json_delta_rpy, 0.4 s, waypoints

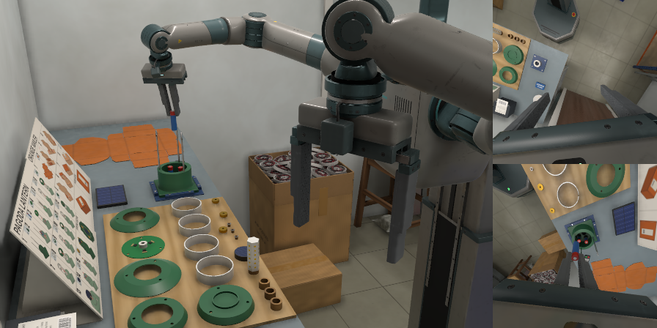R 562 -604 311, -16 -29 -94, 89 -46 -1, 17. L 478 477 438, 0 0 -100, -54 84 0, 128. Base. Camera 748 1001 770, -24 -90 -38, -96 27 -2

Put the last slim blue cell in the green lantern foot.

{"right": {"position": {"x": 11.9, "y": -62.0, "z": -7.8}, "rotation": {"roll": -0.7, "pitch": -0.3, "yaw": 0.1}, "grip": 0.00}, "left": {"position": {"x": 0.1, "y": -0.3, "z": 0.2}, "rotation": {"roll": -0.1, "pitch": 0.0, "yaw": 0.0}}, "base": {"forward": 0.2, "left": 0.0, "turn_left": 0.0}}
